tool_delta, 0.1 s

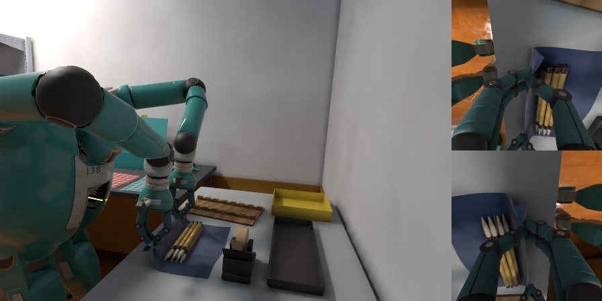R -177 370 724, -7 100 2, -97 -7 22, 0, tips 0 -7 145, 12 4 146, -12 4 146. L -135 369 909, -6 100 0, 98 6 -21, 0, tips 0 6 146, 12 -4 147, -12 -4 147. Base. Camera 420, 1 17 99, 100 -5 0

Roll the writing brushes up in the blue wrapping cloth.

R501498500498500500501t500521489i500483491m500484491 L501502500502501500500t500478487i500516492m500518491 B500500500
